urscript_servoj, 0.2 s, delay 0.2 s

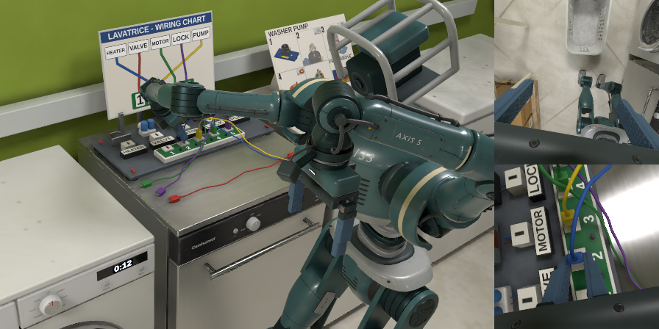R joints 92 28 112 73 -132 -62 86, 190 -689 77, -50 -9 -86, -18 98 0, 19. L joints -23 141 47 79 135 -107 27, 418 295 477, 0 0 -100, 0 -100 0, 110. Torso joints 432. Base. Camera 950 920 1081, -45 -72 -53, -87 49 8
servoj([1.6131, 0.4801, 1.9492, 1.2746, -2.3114, -1.0893, 1.4940]) # right
rq_move(211) # right
servoj([-0.3957, 2.4670, 0.8153, 1.3761, 2.3570, -1.8661, 0.4757]) # left
rq_move(0) # left
set_torso([0.432])
set_base([0.000, 0.000, 0.0000])

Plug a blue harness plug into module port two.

servoj([1.5787, 0.4979, 1.9908, 1.2412, -2.3125, -1.0719, 1.5213]) # right
rq_move(255) # right
servoj([-0.3980, 2.4708, 0.8160, 1.3782, 2.3580, -1.8628, 0.4794]) # left
set_torso([0.433])
set_base([0.000, 0.000, 0.0003])
